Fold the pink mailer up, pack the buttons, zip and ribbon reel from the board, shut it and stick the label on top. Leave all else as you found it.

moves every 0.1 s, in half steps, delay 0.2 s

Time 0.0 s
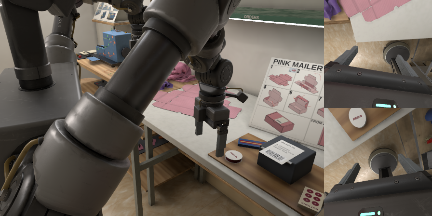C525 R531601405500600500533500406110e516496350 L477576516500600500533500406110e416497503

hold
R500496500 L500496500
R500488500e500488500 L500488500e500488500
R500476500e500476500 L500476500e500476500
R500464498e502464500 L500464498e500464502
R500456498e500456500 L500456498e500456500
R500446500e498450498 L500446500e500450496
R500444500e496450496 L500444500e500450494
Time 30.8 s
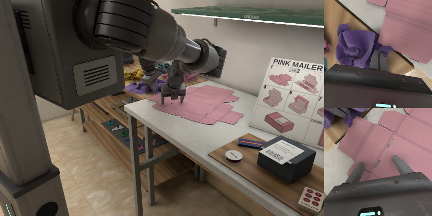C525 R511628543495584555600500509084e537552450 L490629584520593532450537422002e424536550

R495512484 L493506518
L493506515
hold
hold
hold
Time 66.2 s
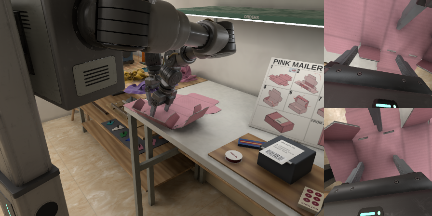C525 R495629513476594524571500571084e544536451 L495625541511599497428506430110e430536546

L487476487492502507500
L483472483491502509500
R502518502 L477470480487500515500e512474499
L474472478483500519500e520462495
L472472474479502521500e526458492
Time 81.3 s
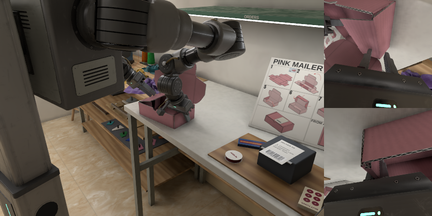C525 R525628494535587536429500570010e549536446 L489614531572570502457543579036e393535560

L500530500522474535500
L502532502525474536500
L502538504525474536500
L502538506522476531500
L503540508517482521500
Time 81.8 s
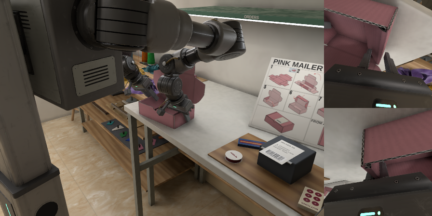C525 R525628495535587536428500570010e549536446 L490620530550583526434516574036e420532553

L501534508511490511486
L496522506
L495506508502498504464
L491498513
L493498511500500502500
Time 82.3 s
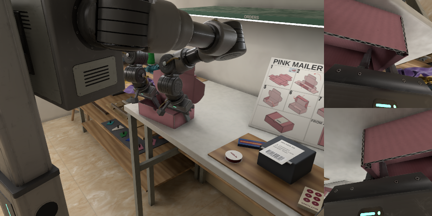C525 R525628495534587536428500569010e549535445 L490627531536585539426501567027e430535546

L500498506
L500496506
hold
hold
hold
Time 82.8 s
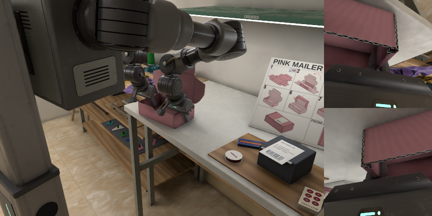C525 R525628495534586537427500569010e549535445 L488626532536585539426500568008e429534547

L500512506500498500508e502502498
L500524506e500510498
L500532506e500518496
L500538506500498500508e500522494
L500540506
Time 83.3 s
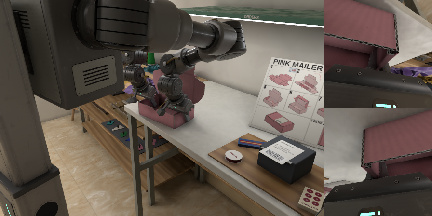C525 R525628495534586537427500569010e549535445 L488627532536585539426500567010e429534547

L501536508
L501524510
L503514510
L503510510
hold
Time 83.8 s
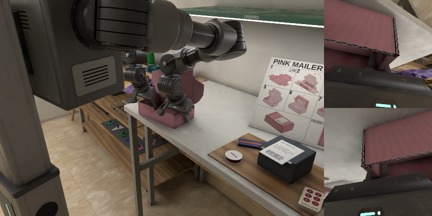C525 R525628495534586537427500569010e549535445 L488628532533587536426500567009e429534547

hold
hold
R504514502504500496510 L503512510508498495510
hold
hold
